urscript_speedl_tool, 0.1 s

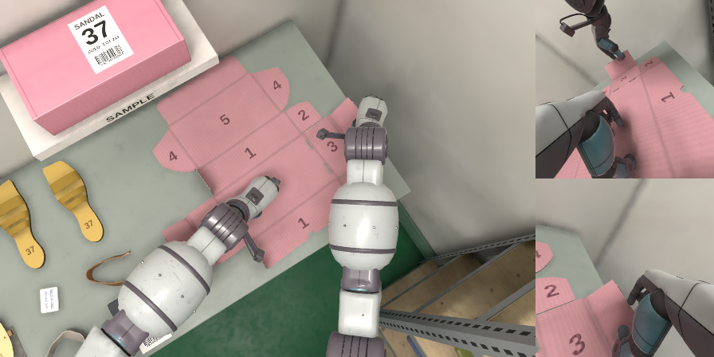R 251 1187 425, 6 100 2, 40 -4 91, 27, tips 24 26 133, 25 91 135, 8 54 93. L -23 1227 239, -9 99 10, -61 2 -79, 39, tips 21 -18 147, 22 -101 150, 9 -55 93. Base. Camera 1245, 0 97 24, 100 0 0

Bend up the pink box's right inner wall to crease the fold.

speedl(in_tool([0.018, -0.036, -0.029, 0.05, 0.06, -0.01]), a=5) # right
rq_move(206) # right
set_thumb([0.000, 0.000, 0.000]) # right
set_index([0.000, 0.000, 0.000]) # right
set_middle([0.000, 0.000, 0.000]) # right
speedl(in_tool([0.000, 0.000, 0.000, 0.00, 0.00, 0.00]), a=5) # left
rq_move(178) # left
set_thumb([0.000, 0.000, 0.000]) # left
set_index([0.000, 0.000, 0.000]) # left
set_middle([0.000, 0.000, 0.000]) # left
set_base([0.000, 0.000, 0.00])
